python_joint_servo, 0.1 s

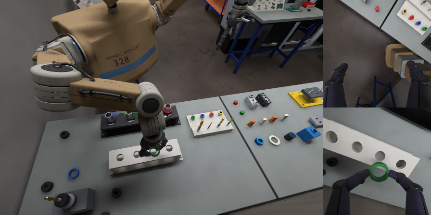R joints 112 17 -119 78 -72 23 76, 465 -218 155, 1 0 -100, 27 96 0, 37, tips 0 -23 145, 0 31 146. L joints 137 -11 107 91 84 45 -75, 367 421 333, 0 0 -100, 0 -100 0, 126, tips 0 75 146, 0 -74 147. Torso joints 548. Base. Camera 620 -352 738, -39 44 -81, 73 69 2
right.servo_j([1.948, 0.294, -2.069, 1.363, -1.259, 0.406, 1.320])
right.gripper.move(0.037)
right.move_thumb(0.000, -0.023, 0.145)
right.move_index(0.000, 0.031, 0.146)
left.servo_j([2.391, -0.188, 1.866, 1.581, 1.460, 0.787, -1.316])
left.gripper.move(0.126)
left.move_thumb(0.000, 0.075, 0.146)
left.move_index(0.000, -0.074, 0.147)
torso.move(0.548)
base.move(0.000, 0.000, 0.000)

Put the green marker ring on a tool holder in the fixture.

right.servo_j([2.005, 0.265, -2.038, 1.543, -1.232, 0.412, 1.526])
right.gripper.move(0.023)
right.move_thumb(0.000, -0.006, 0.139)
right.move_index(0.000, 0.005, 0.138)
left.servo_j([2.392, -0.187, 1.867, 1.579, 1.460, 0.788, -1.314])
